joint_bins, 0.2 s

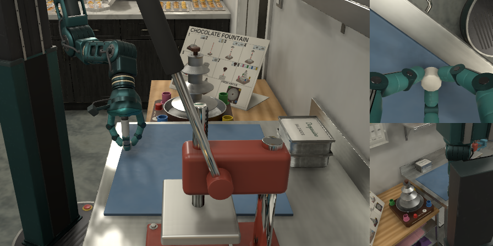R joints 27 12 89 -22 -67 -146, 447 -226 922, 0 0 -100, -52 85 0, 20, tips 0 -18 152, 16 9 152, -16 9 152. Torso joints 829. Base. Camera 1010 -1074 1458, -38 82 -43, 91 42 0

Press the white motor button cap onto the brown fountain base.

114 114 151 128 117 128 9 128 128 128 128 128 128 128 128 128 128 128 128 128
